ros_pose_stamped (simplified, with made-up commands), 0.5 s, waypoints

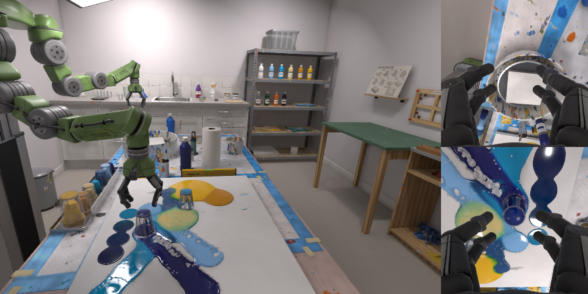R 559 -415 156, 1 0 -100, -100 2 -1, 62, tips 18 -39 147, 18 39 147, -18 39 147, -18 -39 146. L 378 635 300, 0 0 -100, 97 25 0, 61, tips 18 39 147, 18 -38 147, -18 -38 147, -18 39 147. Base. Camera 685 -1115 559, 16 94 -31, 99 -16 3
right_pose: {position: {x: 0.5590, y: -0.4150, z: 0.1556}, orientation: {x: -0.700, y: 0.714, z: -0.002, w: 0.003}}
right_gripper: {position: 0.0619}
right_thumb: {thumb_x: 0.0185, thumb_y: -0.0388, thumb_z: 0.1468}
right_index: {index_x: 0.0184, index_y: 0.0391, index_z: 0.1468}
right_middle: {middle_x: -0.0184, middle_y: 0.0386, middle_z: 0.1467}
right_ring: {ring_x: -0.0184, ring_y: -0.0387, ring_z: 0.1463}
left_pose: {position: {x: 0.3779, y: 0.6345, z: 0.3004}, orientation: {x: 0.612, y: 0.791, z: -0.001, w: 0.001}}
left_gripper: {position: 0.0612}
left_thumb: {thumb_x: 0.0183, thumb_y: 0.0387, thumb_z: 0.1466}
left_index: {index_x: 0.0184, index_y: -0.0385, index_z: 0.1468}
left_middle: {middle_x: -0.0184, middle_y: -0.0384, middle_z: 0.1466}
left_ring: {ring_x: -0.0184, ring_y: 0.0389, ring_z: 0.1468}
base: {forward: 0.0000, left: 0.0000, turn_left: 0.000}

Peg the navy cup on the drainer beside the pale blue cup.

right_pose: {position: {x: 0.5591, y: -0.4152, z: 0.1378}, orientation: {x: -0.700, y: 0.714, z: -0.002, w: 0.002}}
right_gripper: {position: 0.0521}
right_thumb: {thumb_x: 0.0185, thumb_y: -0.0338, thumb_z: 0.1468}
right_index: {index_x: 0.0184, index_y: 0.0340, index_z: 0.1468}
right_middle: {middle_x: -0.0184, middle_y: 0.0336, middle_z: 0.1467}
right_ring: {ring_x: -0.0184, ring_y: -0.0337, ring_z: 0.1463}
left_pose: {position: {x: 0.3775, y: 0.6348, z: 0.3004}, orientation: {x: 0.612, y: 0.791, z: -0.001, w: 0.000}}
left_gripper: {position: 0.0615}
left_thumb: {thumb_x: 0.0182, thumb_y: 0.0389, thumb_z: 0.1466}
left_index: {index_x: 0.0184, index_y: -0.0395, index_z: 0.1469}
left_middle: {middle_x: -0.0184, middle_y: -0.0387, middle_z: 0.1466}
left_ring: {ring_x: -0.0184, ring_y: 0.0393, ring_z: 0.1468}
base: {forward: 0.0000, left: 0.0002, turn_left: 0.000}
